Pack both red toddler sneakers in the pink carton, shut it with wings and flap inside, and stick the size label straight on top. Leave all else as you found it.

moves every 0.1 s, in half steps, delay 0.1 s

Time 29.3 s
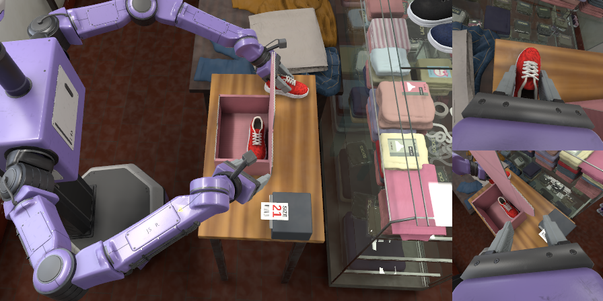C562 R505734358544569557579500439062e408712291 L539791465568569475478486403045e423730496

L500510498500500502490
L500510498498500502490
L500508498498500502490
hold
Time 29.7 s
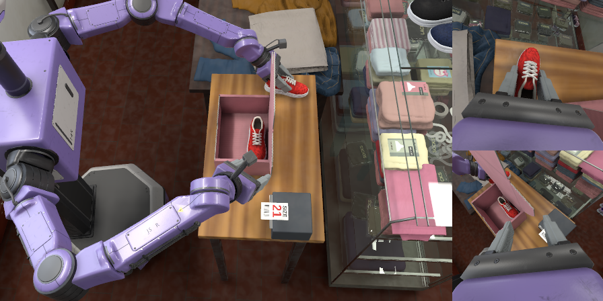C562 R506734358544569557579500439062e408712291 L539791465568569475479487403041e423729496

hold
L494476500500504502500
L480446505500508502500
L448426507500518500500
L412430505502526498500
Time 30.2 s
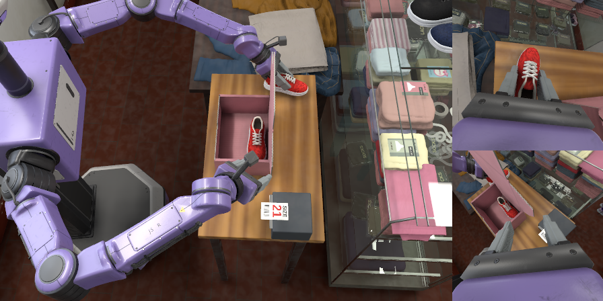C562 R506735358544569557579500439062e408712291 L537787466567570474476487404041e422727498

L386442500504534498500e430438602
L378450497504538500500e423448594
L377456493504540500500
L377458489504540500500
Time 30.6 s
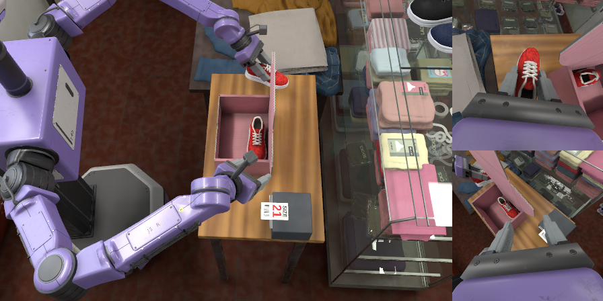C562 R506734358544569557579500439062e408712291 L519776466562569463458489410041e411716514

L375458485504542500500
L375456481504542500500
L376456475504542500500
L378456467504542500500
